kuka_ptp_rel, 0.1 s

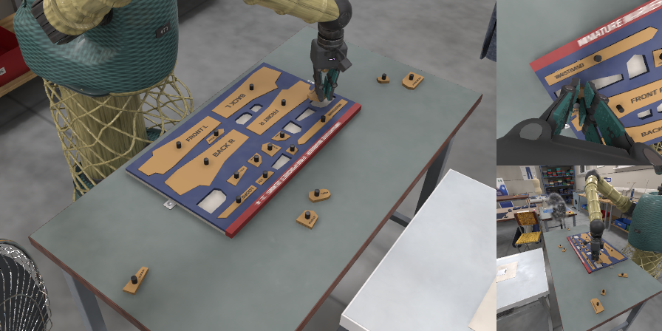R joints 127 12 51 102 -54 -60 112, 688 71 59, -1 -1 -100, -71 -70 1, 11. Torso joints 490. Base. Camera 1215 -1046 996, -40 58 -71, 83 56 -1

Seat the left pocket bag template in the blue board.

PTP_REL {A1 -0.29, A2 -0.25, A3 -0.21, A4 -0.16, A5 -0.12, A6 0.34, A7 0.03}
GRIP(0.0)
